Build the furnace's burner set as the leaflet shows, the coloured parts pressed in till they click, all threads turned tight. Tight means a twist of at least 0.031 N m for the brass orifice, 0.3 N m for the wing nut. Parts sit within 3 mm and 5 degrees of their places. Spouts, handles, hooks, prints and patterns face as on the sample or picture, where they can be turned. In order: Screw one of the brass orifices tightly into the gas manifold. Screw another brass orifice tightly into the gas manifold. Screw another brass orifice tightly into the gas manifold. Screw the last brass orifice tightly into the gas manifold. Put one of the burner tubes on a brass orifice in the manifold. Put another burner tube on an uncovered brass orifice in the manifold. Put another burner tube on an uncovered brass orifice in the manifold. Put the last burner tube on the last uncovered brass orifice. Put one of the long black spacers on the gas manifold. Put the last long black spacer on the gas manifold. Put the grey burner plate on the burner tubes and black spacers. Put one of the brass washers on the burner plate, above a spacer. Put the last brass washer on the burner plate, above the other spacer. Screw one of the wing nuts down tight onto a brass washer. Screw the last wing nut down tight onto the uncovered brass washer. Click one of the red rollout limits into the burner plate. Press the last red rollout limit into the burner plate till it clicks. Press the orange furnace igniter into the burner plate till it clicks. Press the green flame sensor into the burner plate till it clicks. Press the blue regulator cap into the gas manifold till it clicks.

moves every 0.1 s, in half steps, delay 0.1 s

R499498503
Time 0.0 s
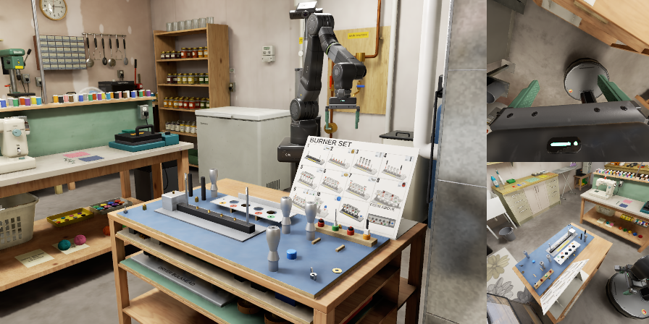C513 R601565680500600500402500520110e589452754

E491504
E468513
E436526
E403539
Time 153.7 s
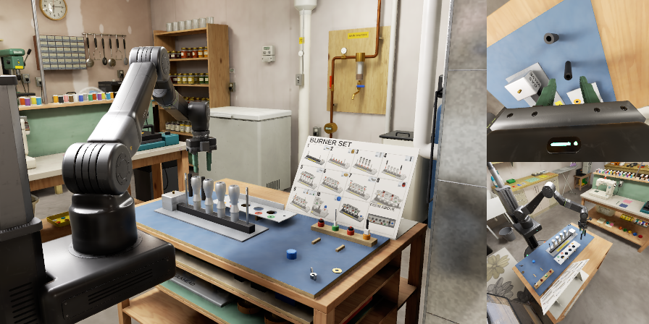C513 R456599637500600500588500548044e430495560

hold
hold
hold
R500512497500500500486
R501530496
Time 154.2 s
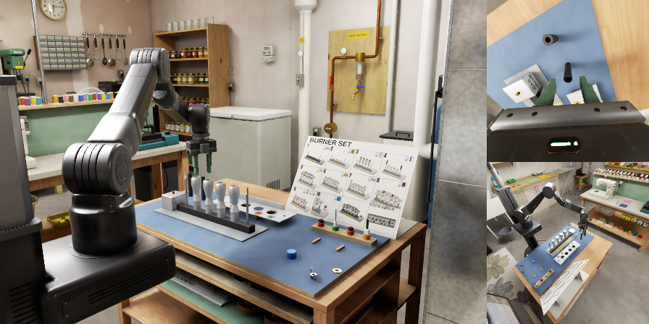C513 R456601637500600500588500548044e430496561

R501540498
R501540498
R500536497
R500528497
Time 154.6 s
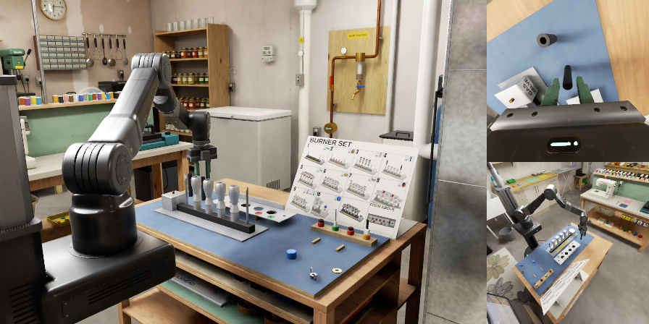C513 R456610637500600500588500548030e430502564

R500516497
hold
hold
hold
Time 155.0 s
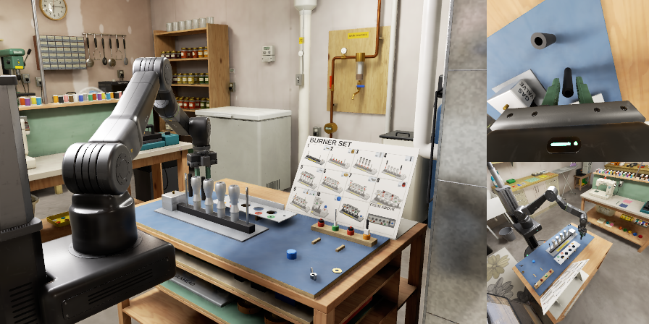C513 R456613637500600500588500548030e430503564

R500496497500502500484
hold
R501498498
hold
hold
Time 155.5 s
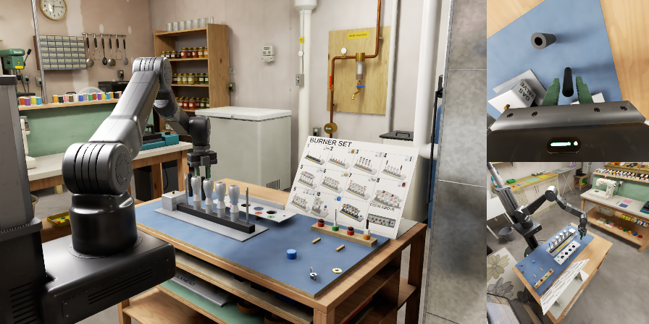C513 R456613637500600500588500547021e430503565

hold
R500488497
R500470497500500500496
R499454492
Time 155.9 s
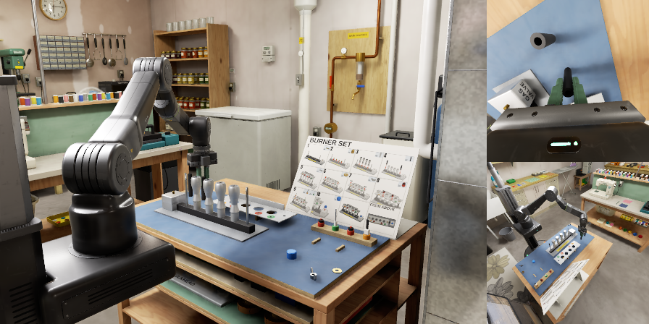C513 R456612637500600500588500547017e430501564

R496446480
R490438465
R485428447500502500500
R484422433500504500500
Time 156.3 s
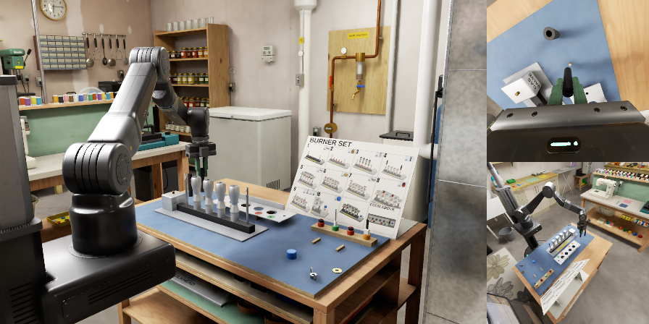C513 R455600632500600500588500547017e429489556

R482420426500504500500
R480424425500504500500
R479426424500504500500
R480430422499504502500
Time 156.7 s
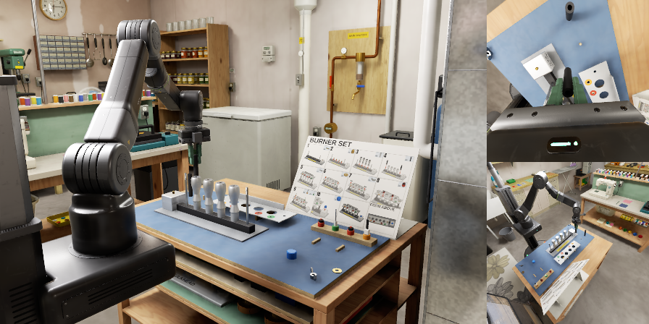C513 R451583617500600501590499544017e425472540

R480436422499504502500
R482450432
R486468446498502499500
R492490464498502499500
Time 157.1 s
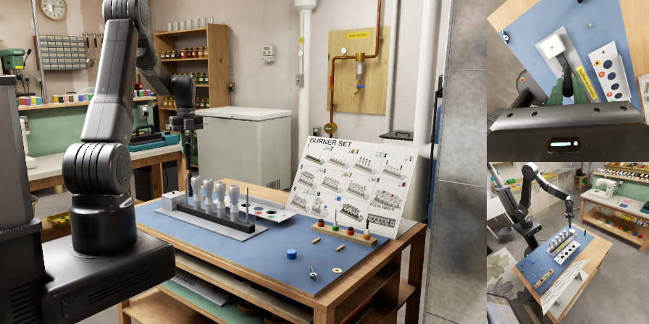C513 R447572603500600500591500542017e423463528

R496510483
R500514494
hold
hold
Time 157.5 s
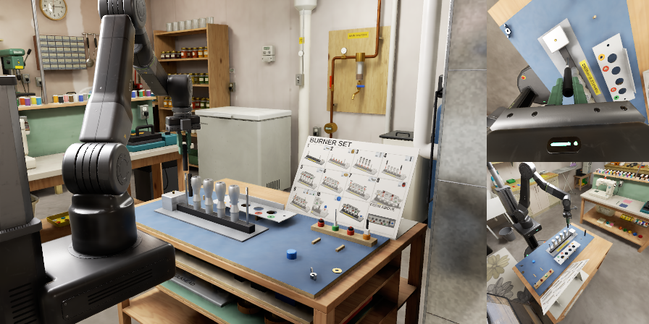C513 R446573599500600500591500541017e423461526

hold
R500504497
R498510499
R498516499
R500520497
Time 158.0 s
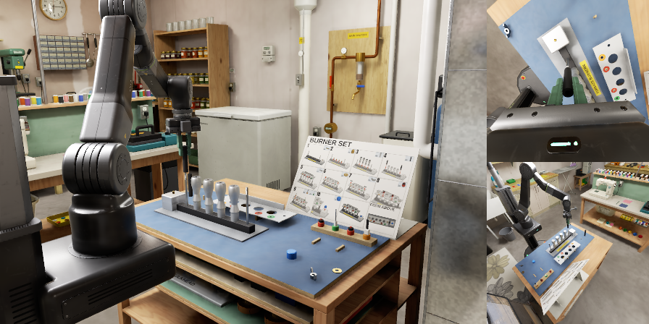C513 R446575599500600500591500541017e423462527

R500526497
R500526497
R498516499
R498506499
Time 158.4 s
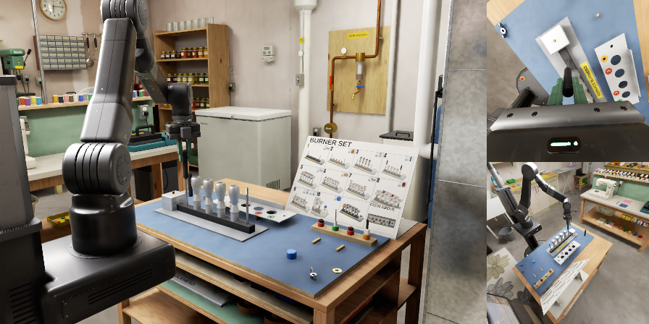C513 R446580599500600500591500541017e423464529

R498500496502500501500
hold
R500500494
R501500493
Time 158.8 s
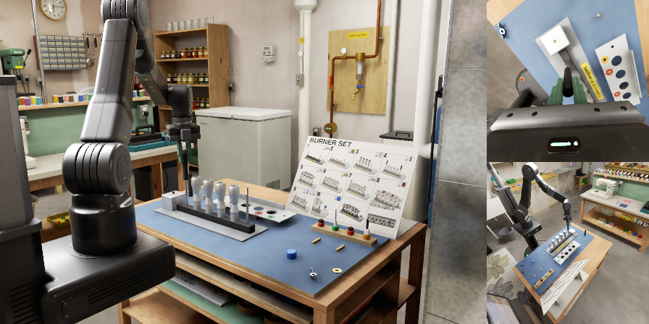C513 R446581599500600500591500541017e423464530

R502500494
R504500498
R504498501
R502496501
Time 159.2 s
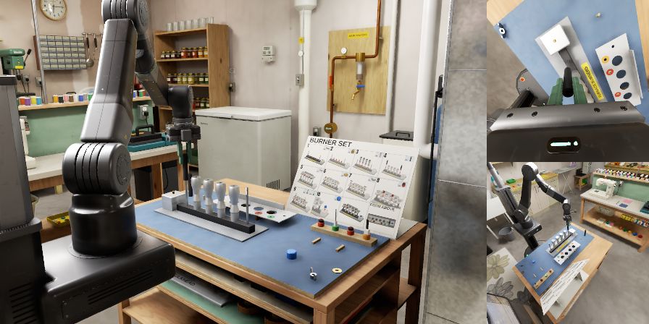C513 R446581598500600500591500541017e423464530

R500498500
R498500499
R500504497
R500506497
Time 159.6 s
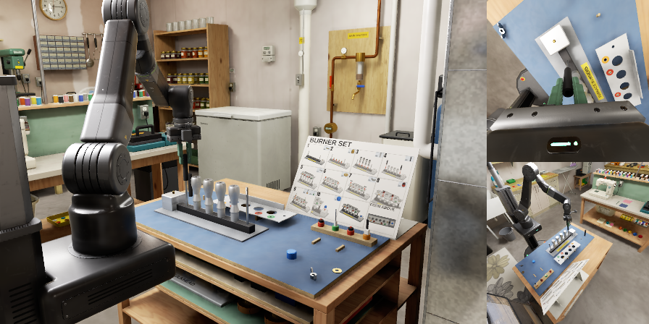C513 R446582599500600500591500541017e423464531

hold
hold
hold
R500512497
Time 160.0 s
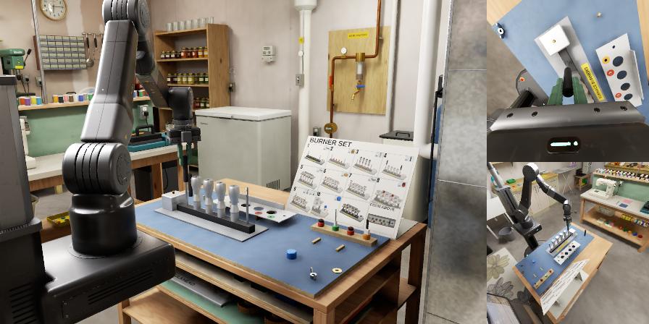C513 R446583599500600500591500541017e423465531

R500530497
R500544497
R500548497
R500552497
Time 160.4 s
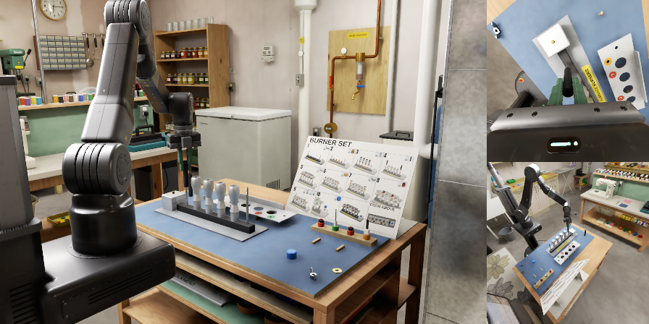C513 R446589599500600500591500541017e424467534

R500552497
R500544497
R500536497
R500528497
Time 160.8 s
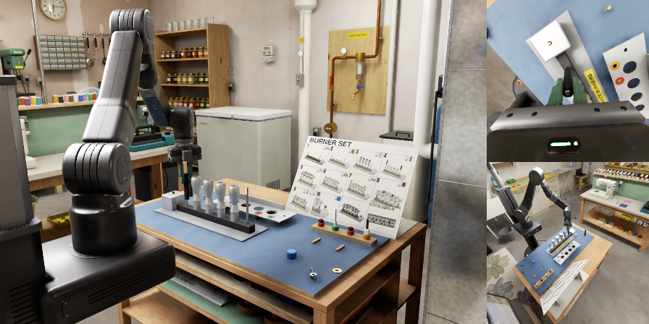C513 R446601599500600500591500541017e424473542

R500520497
R500508497
hold
hold
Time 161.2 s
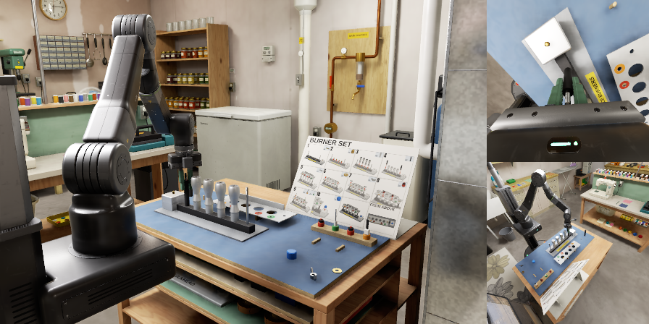C513 R446605599500600500591500541017e424475543

R501500498500500500513
hold
hold
hold
hold
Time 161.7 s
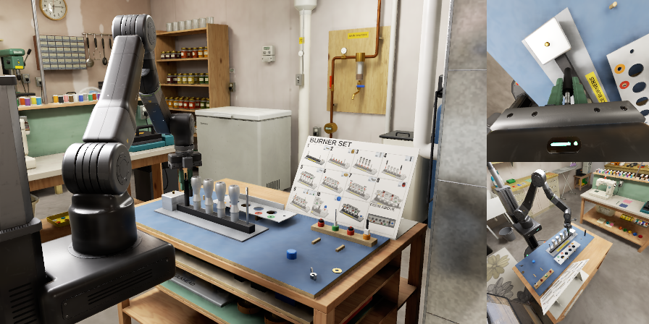C513 R446605599500600500591500541027e424475544

hold
R500486497
R500468497
R500450497
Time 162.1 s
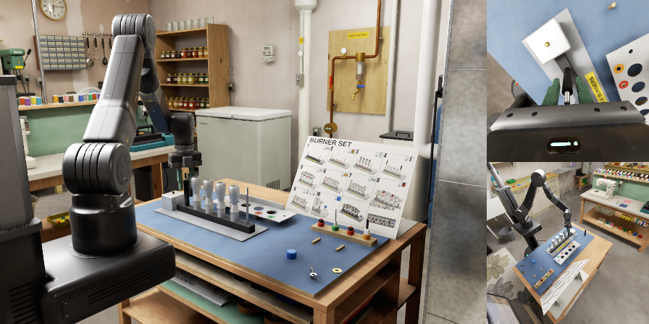C513 R446602599500600500591500541030e424473542

R500434497
R499432507
R497442521
R496458544
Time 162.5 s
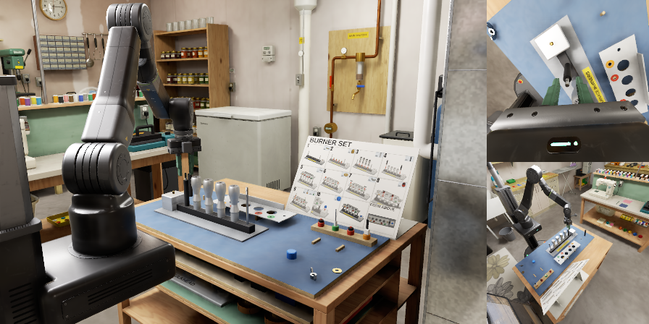C513 R445589601500600500591500541030e423468536

R494472569500502500500
R492486586
R493500594
R493510597
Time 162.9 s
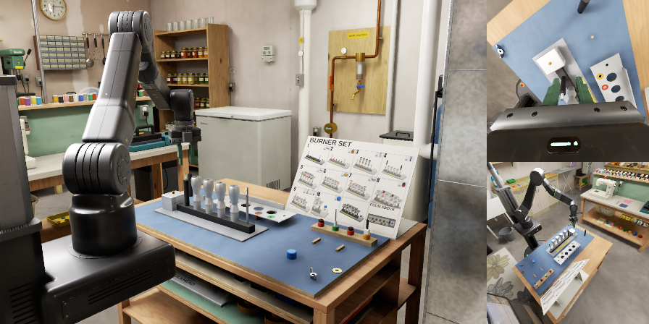C513 R444586619500600500592500540030e423476545

R492520596
R490526594
R491532593
R493534581
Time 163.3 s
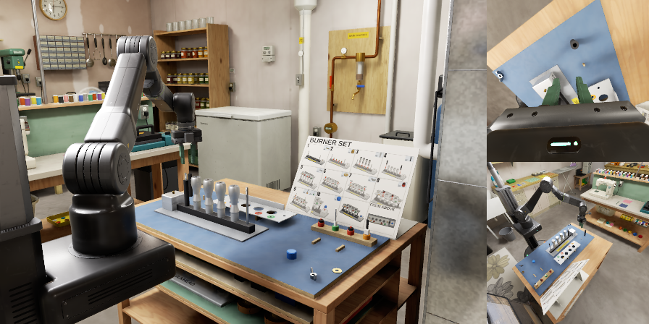C513 R442592641500600499592500540030e422493559

R495536564501502498500
R497534540
R498530517
R500518503502500501500
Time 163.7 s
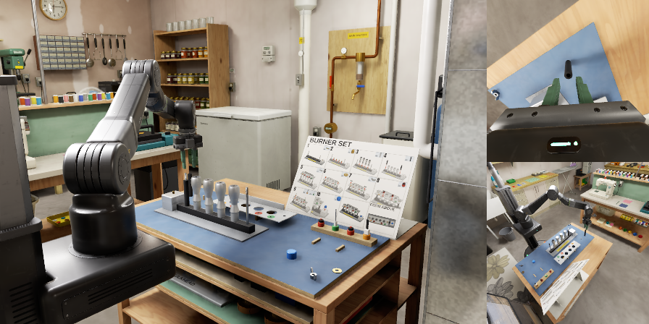C513 R441599650501600499592500539030e421505566

R501506498
hold
R500498497
hold
R500506497
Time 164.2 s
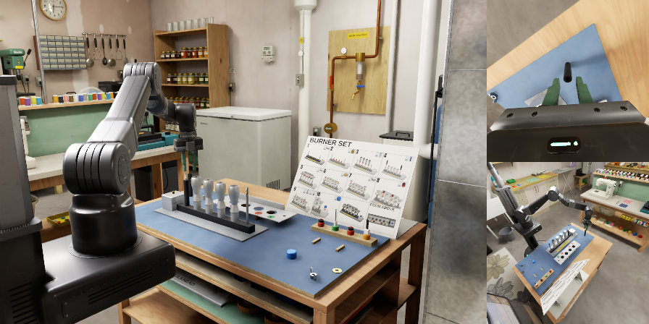C513 R441601651500600500592500539030e422507567

R500522497
R500534497
R500540497
R500538497
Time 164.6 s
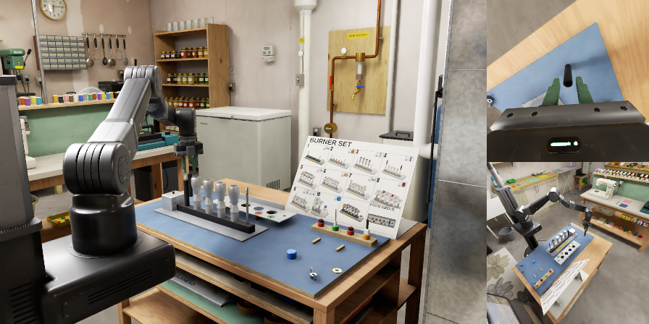C513 R441606651500600500592500539030e422509568

R500534497
R500522497
R500508497
hold
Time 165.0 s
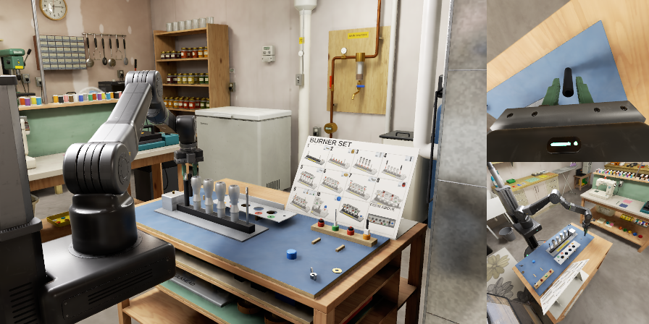C513 R441613651500600500592500539030e422513570

hold
R500498497500500500484
hold
hold
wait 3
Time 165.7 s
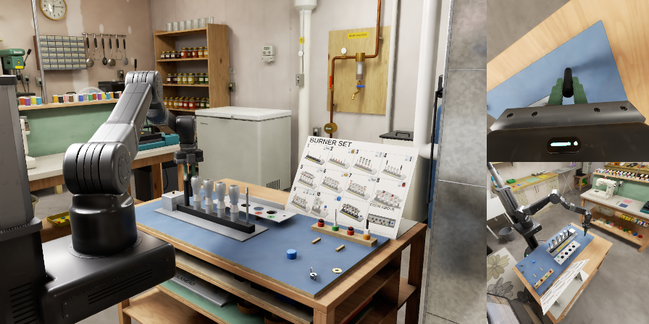C513 R441613651500600500592500539017e422513570

R500494497
R500480497500500500496
R501462496
R508454488
R514454475
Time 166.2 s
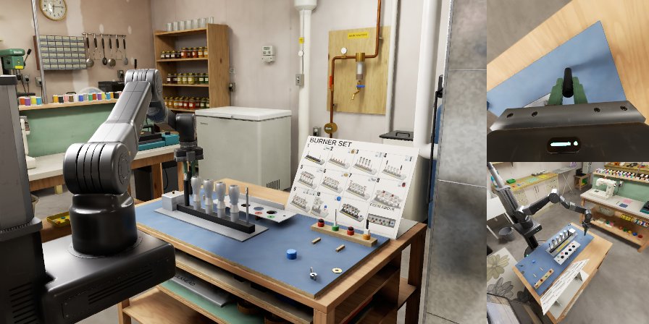C513 R441608650500600500592500539017e422509568

R526452454
R538450435500502500500
R545450423
R548452417500502500500
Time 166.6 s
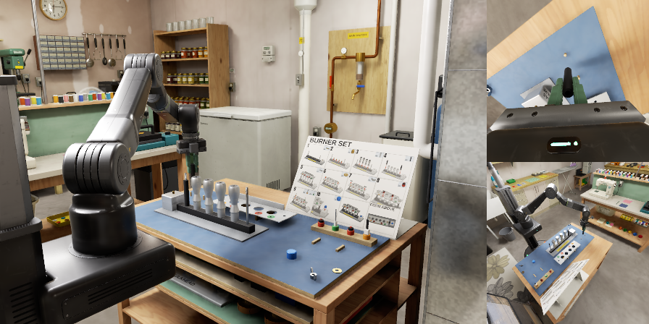C513 R447600642500600500592500539017e424498562

R547454414500502500500
R549456415500502500500
R549458415
R549460415500502500500
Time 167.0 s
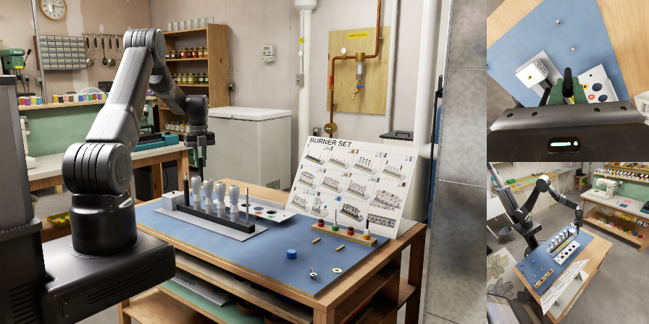C513 R457590624500600500593500537017e430482550

R550460414
R549462413498502499500
R549462413
R550464414500502500500
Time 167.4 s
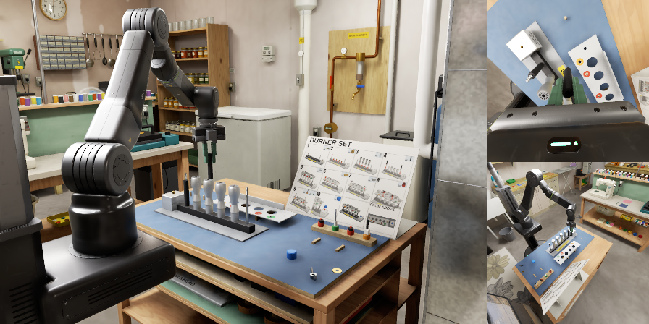C513 R469581603500600500593500536017e435468533

R552466412
R552468412500502500500
R550468411
R550470411498502499500
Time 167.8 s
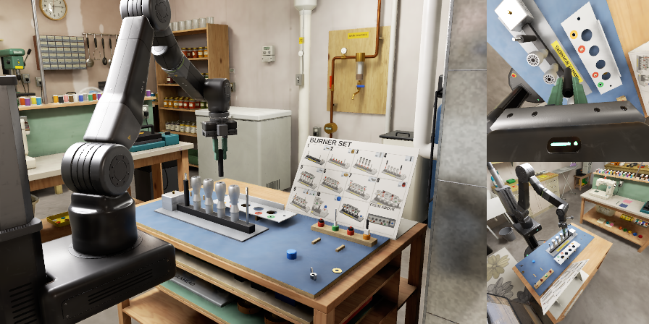C513 R481574584500600501594500535017e439460520

R551472410
R553476411499502502500
R552480412499502502500
R548488417498502499500
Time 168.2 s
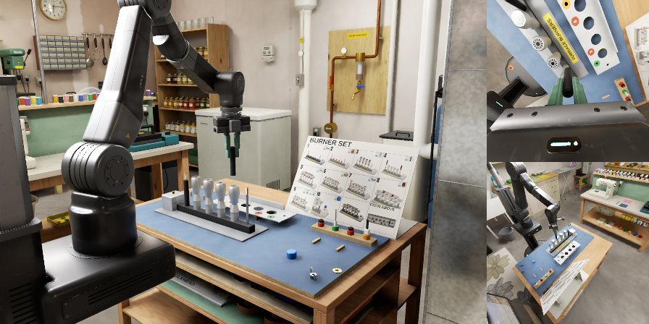C513 R492569565499600500594501534017e442456509

R539498430
R527508450
R514518472500502500500
R505524488
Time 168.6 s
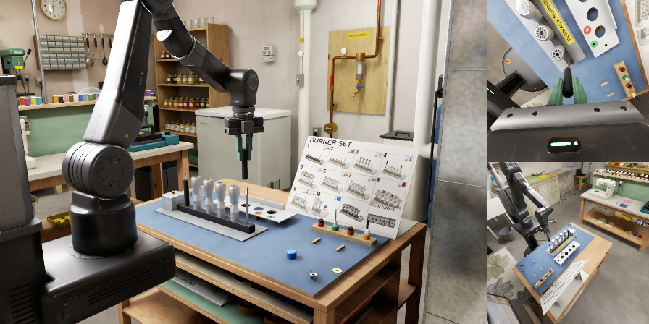C513 R500570552500600500594500533017e444455505

R500516497
hold
hold
hold
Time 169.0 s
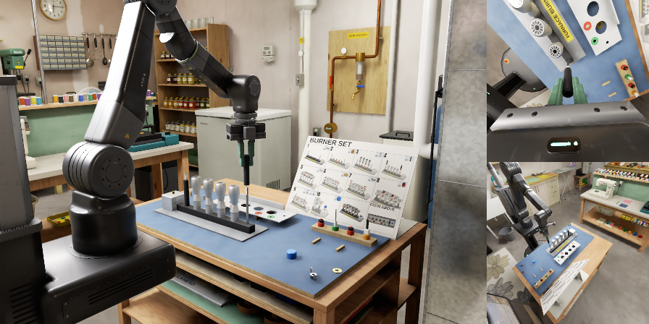C513 R500573551500600500595500532017e445455506

hold
hold
hold
R497498500
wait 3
R500504497
R501510496
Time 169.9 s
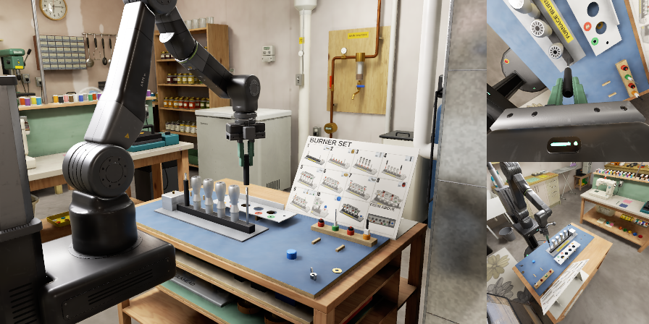C513 R500573551500600500595500532017e445456506

R500516497
R498520499
R498524499
R498524496
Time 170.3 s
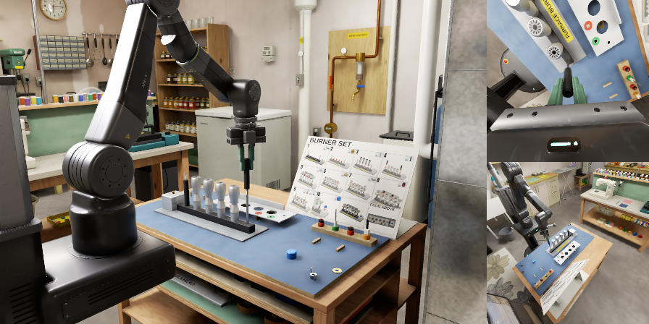C513 R500577551500600500595500532017e447457508

R497518497
R497508500
R497500500
R497500497
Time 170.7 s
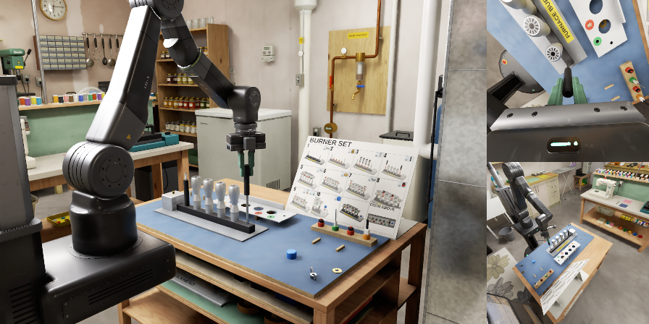C513 R500581551500600500595500532017e448458510

R497500495
R500500494
R501500496
R503500497
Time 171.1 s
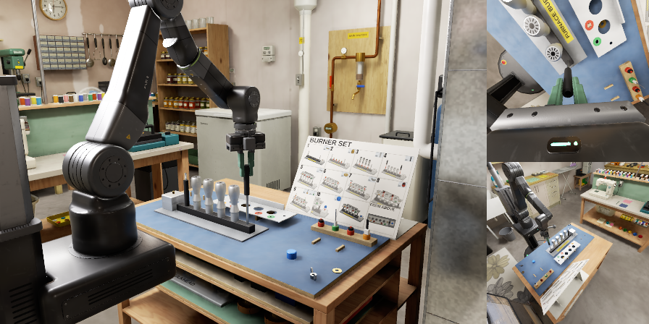C513 R500581551500600501595500532017e448458509

R503500500
R502500501
R497498500
R496500499
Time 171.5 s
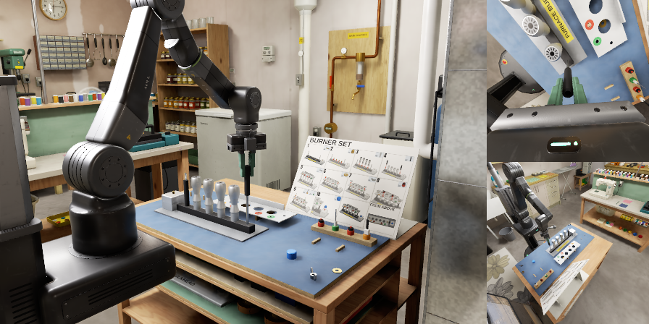C513 R501581551499600500595501532017e449458510

R497504497
R498506499
R498504499
hold
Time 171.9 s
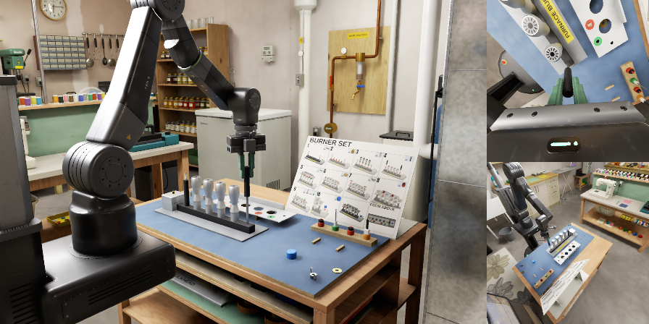C513 R500583551500600500595500532017e449459510

hold
R498512499
R498530499
R498544499
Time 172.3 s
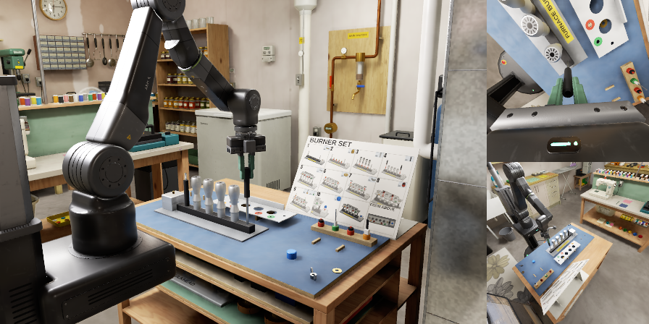C513 R500585551500600500595500532017e450460512

R498548499
R498552499
R500552497
R500546497
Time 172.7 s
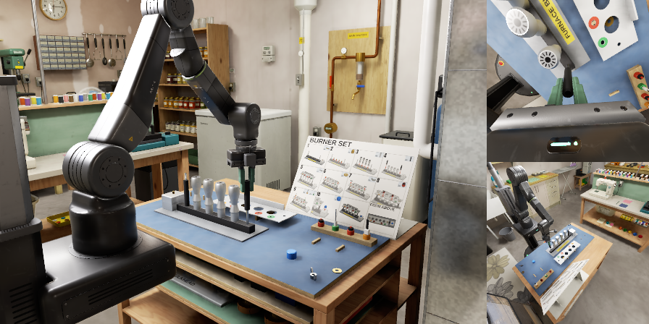C513 R500596551500600500595500532017e455465519

R498536499
R497528497
R497520497
R498510499
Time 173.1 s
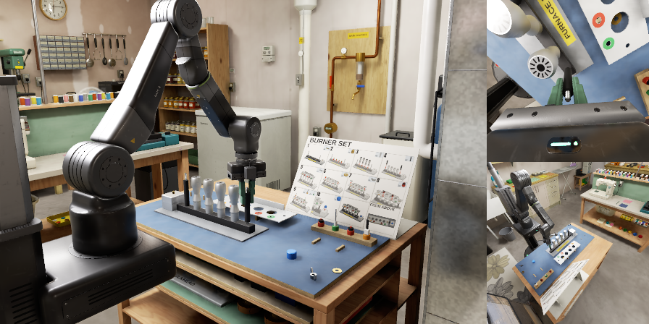C513 R500604551500600500595500532017e458469523

hold
hold
R498498499500500500511
hold
hold
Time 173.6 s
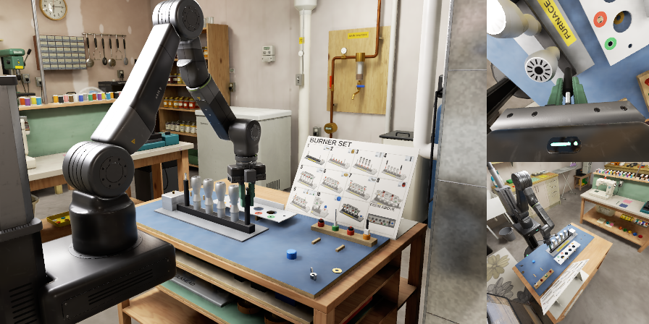C513 R500605551500600500595500532017e458469523

hold
R500496497
R500478497
R498456499
